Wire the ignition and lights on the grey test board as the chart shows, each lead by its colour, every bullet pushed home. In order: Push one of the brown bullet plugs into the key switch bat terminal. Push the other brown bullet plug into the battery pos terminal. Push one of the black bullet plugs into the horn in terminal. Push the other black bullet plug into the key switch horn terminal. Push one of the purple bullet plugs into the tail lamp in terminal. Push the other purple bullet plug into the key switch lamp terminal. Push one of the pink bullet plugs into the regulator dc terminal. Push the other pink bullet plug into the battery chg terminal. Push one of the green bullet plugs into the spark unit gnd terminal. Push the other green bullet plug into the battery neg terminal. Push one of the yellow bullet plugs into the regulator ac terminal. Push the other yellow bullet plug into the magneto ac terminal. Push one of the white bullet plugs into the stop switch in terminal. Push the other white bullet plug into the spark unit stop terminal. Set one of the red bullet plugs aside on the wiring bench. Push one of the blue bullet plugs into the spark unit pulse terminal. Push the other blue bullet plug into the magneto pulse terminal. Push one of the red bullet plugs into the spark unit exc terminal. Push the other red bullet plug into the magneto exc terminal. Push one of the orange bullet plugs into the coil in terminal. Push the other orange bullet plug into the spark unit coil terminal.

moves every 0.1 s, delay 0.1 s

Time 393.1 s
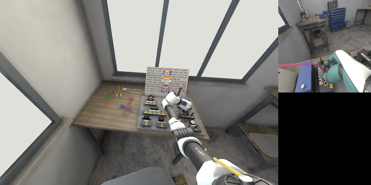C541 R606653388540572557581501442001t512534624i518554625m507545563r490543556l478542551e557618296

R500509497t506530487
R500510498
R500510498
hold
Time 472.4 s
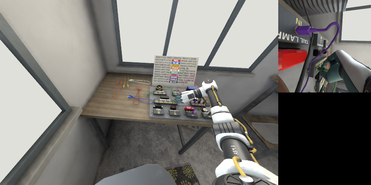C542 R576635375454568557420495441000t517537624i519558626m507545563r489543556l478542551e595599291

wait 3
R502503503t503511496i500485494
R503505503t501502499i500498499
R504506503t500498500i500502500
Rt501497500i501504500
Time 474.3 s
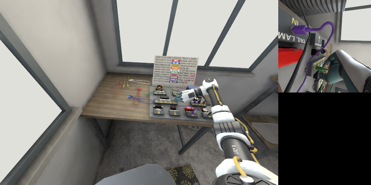C542 R576632375454568557420496441008t515531625i516564626m506543574r490540565l479539559e596598291

hold
hold
hold
R501503503t500505500i500495500
R501504503t500506500i500494500
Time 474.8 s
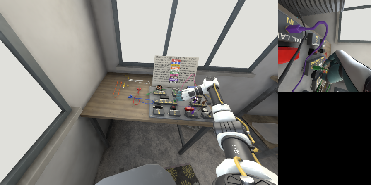C542 R576630375454568557420495441008t515531625i516564626m506543574r490540566l478539559e596597291

R501505503t500502499i500497499
R502504503t501512496i502488496m500500499r500500499l501500499
R502504503t500501500i500499500m500500501r500500501l501500500
R503504503t500510497i501490497m500500499r500500499l500500499
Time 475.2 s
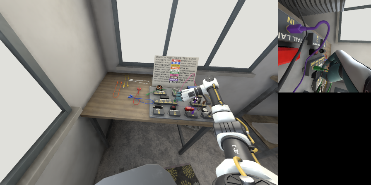C542 R576631375454568557420495441000t516537623i516556625m506543574r490540566l479539559e596598291

R503506503t502522491i504478490m500500497r500500497l500500498
R503508503t504529486i506471485
R503509503t504522490i505477489m500500497r500500497l501501497
R504511503t504514494i503485493m500500497r500500497
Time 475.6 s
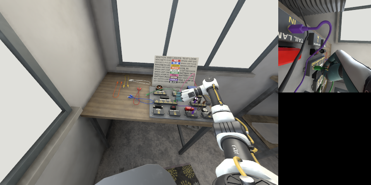C542 R576632375454567557420495441000t514544622i517550623m506543571r490540563l479539557e596598292

R504513503t504510496i502489495m500500497l501501498
R504515502t504506498i502493497m500500497r500500497l500500498
R504516502t504503499i501495498m500500497l500500498
R505518502t503501500i500496499m500500497r500501497l500500498
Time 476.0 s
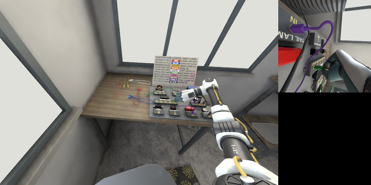C542 R576632376453567558420496440000t512544622i517553624m506544568r490540560l479540554e596598292

Rt503500501i500498500m500501498l500501499
Rt503500501m500501500r500502499
Rt502499501i500499500m500500502r500501501l500500501
Ri500499500m500499503r500500502l500500502
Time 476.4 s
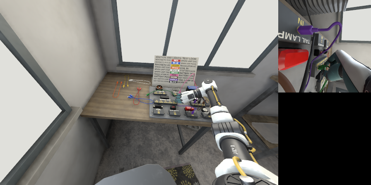C542 R576636375454568557420495441000t513542623i517552625m506545564r490541558l478541552e595599292

Rm500499504r500499503l501499502
Rt502500500i500499500m500500504r500499503l501499502
Ri500499500m500500504l500499502
Rm500500504r500500502l500500502
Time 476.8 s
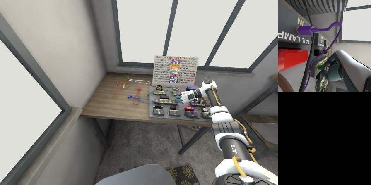C542 R576636375454568557420495441000t514541624i516553625m506543567r490541561l479540555e595599292

hold
Rr500500502
Rm500500502l500500501
Rt501500500i500499499
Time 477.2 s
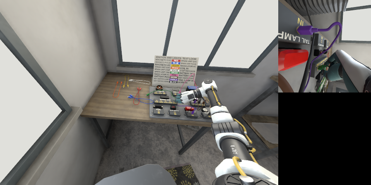C542 R576636375454568557420495441000t514540624i516554626m506543570r490541563l479540557e595599292

Rt501498501i500501500m500500502
R502503503t501494501i499504500m500500502r500500501l500500501
R502502503t501492501i499507500m500500502r500500502l500500502
R501501503t501493500i499507500m500500502
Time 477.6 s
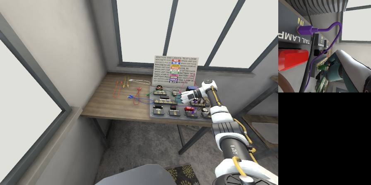C542 R576636375454568557420495441000t514538624i516556626m506543571r490541564l478540558e595599291

R501501503m500500503
Rm500501503r500499501
Rm500501503l501499500
hold
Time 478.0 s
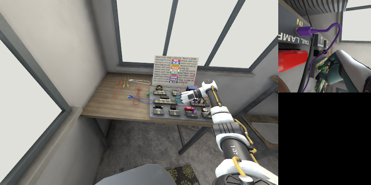C542 R576636375454568557420495441007t515531624i515562626m507543574r490541566l478540559e595599291

Rm499500502
hold
hold
R502503501
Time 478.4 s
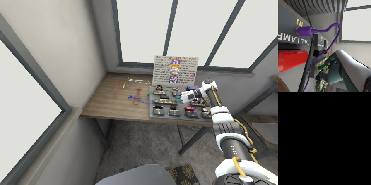C542 R576636375454568557420495441007t515531624i515563626m506544576r491540566l479539559e595599291

R503503499m500499500
R504503497m500499499
R504502498
R503503499
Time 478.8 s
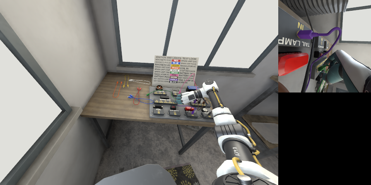C542 R577636373454568557420496441007t515531624i515563626m506543575r491540566l479539559e597599289

hold
hold
R502501504
Rm501500499
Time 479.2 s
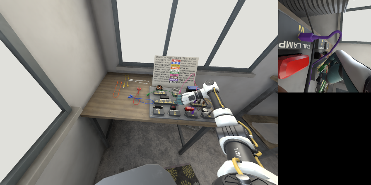C542 R577636372454568557420495441007t515531624i515562626m506543575r491540566l479539559e598599288

hold
hold
hold
hold
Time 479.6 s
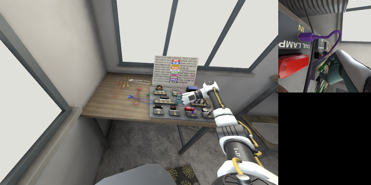C542 R577636372454568557420495441007t515531624i515563626m507543574r491540566l479539559e598599288

hold
Rm499501500
hold
hold
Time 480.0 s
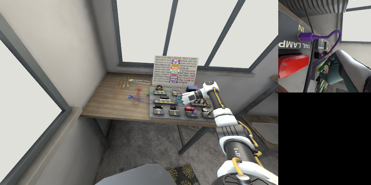C542 R577636372454568557420495441007t515531624i515563626m506544574r491540566l479539559e598599288

hold
Rm500499501
hold
hold
hold
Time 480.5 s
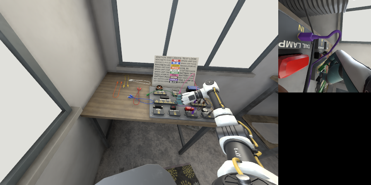C542 R577636372454568557420495441007t515531624i515563626m506544575r491540566l479539559e598599288

hold
hold
hold
hold
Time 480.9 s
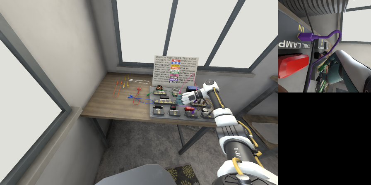C542 R577636372454568557420495441007t515531624i515563626m506543575r491540566l479539559e598599288

hold
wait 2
Rm500500499
hold
hold
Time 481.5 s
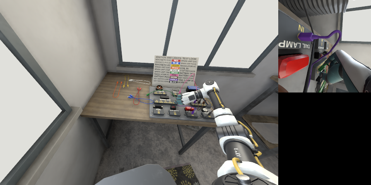C542 R577636372454568557420495441007t515531624i515563626m506544574r491540566l479539559e598599288

hold
hold
hold
Rm500500501
hold
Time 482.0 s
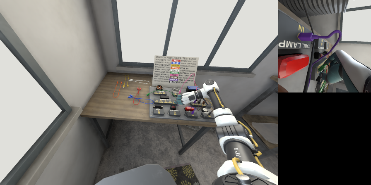C542 R577636372454568557420495441007t515531624i515563626m506544574r491540566l479539559e598599288

hold
hold
hold
hold
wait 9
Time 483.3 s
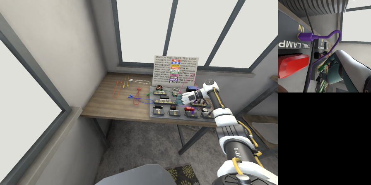C542 R577636372454568557420495441007t515531624i515563626m506544575r491540566l479539559e598599288

Rm500500499
hold
hold
hold
hold
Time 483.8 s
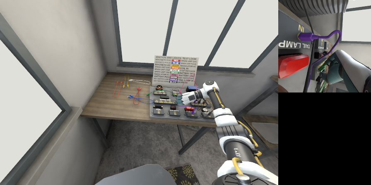C542 R577636372454568557420495441007t515531624i515563626m506544574r491540566l479539559e598599288

Rm500500501
hold
Rm500499501
hold
hold
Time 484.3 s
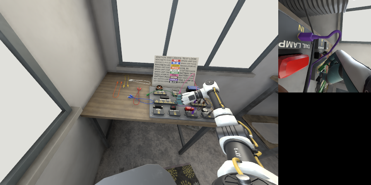C542 R577636372454568557420495441007t515531624i515563626m506544574r491540566l479539559e598599288

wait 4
Rm500501499
hold
hold
hold
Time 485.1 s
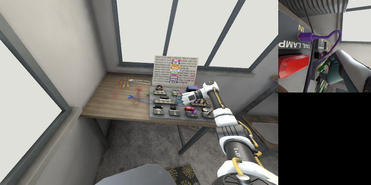C542 R577636372454568557420495441007t515531624i515563626m506544574r491540566l479539559e598599288

hold
Rm499500501
hold
hold
Rm500499500
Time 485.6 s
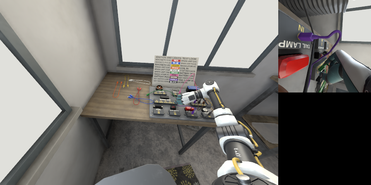C542 R577636372454568557420495441007t515531624i515563626m506544574r491540566l479539559e598599288

hold
hold
hold
hold
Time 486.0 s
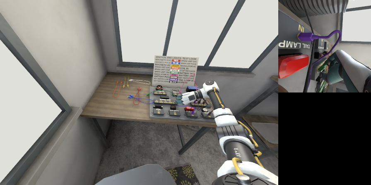C542 R577636372454568557420495441007t515531624i515563626m506543574r491540566l479539559e598599288

Rm501500500
hold
hold
hold
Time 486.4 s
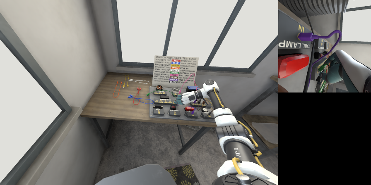C542 R577636372454568557420495441007t515531624i515563626m507543574r491540566l479539559e598599288

hold
hold
Rm499500500
hold
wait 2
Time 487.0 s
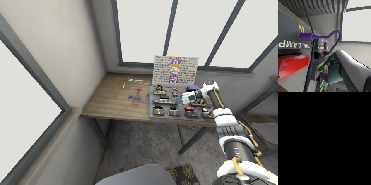C542 R577636372454568557420495441007t515531624i515563626m506543574r491540566l479539559e598599288

hold
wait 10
Rm500501501
hold
hold
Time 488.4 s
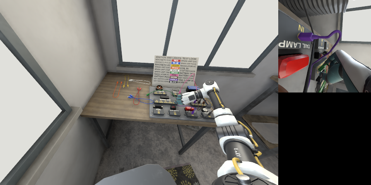C542 R577636372454568557420495441007t515531624i515563626m506544574r491540566l479539559e598599288

hold
Rm501500500
hold
Rm500499499
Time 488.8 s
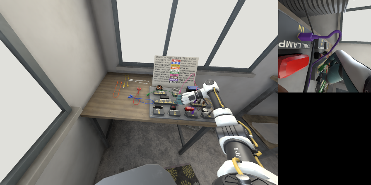C542 R577636372454568557420495441008t515531624i515563626m506544575r491540566l479539559e598599288

Rm500499499
hold
hold
Rm499500500
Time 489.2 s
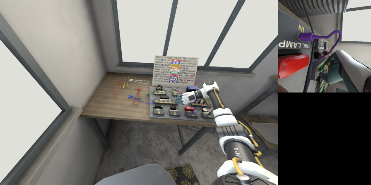C542 R577636372454568557420495441007t515531624i515563626m507543574r491540566l479539559e598599288

hold
hold
hold
hold
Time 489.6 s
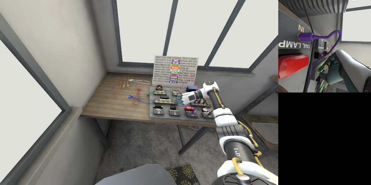C542 R577636372454568557420495441007t515531624i515563626m506543574r491540566l479539559e598599288

hold
hold
hold
hold
hold
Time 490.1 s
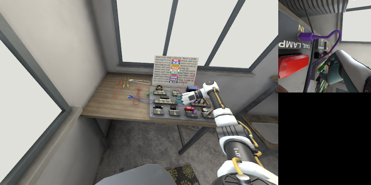C542 R577636372454568557420495441007t515531624i515563626m506543574r491540566l479539559e598599288

Rm500500501
hold
hold
hold
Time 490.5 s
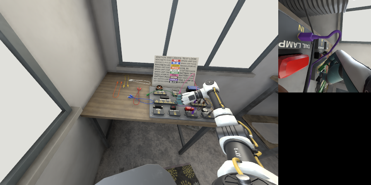C542 R577636372454568557420495441007t515531624i515563626m506543575r491540566l479539559e598599288

hold
hold
Rm501500500
hold
hold
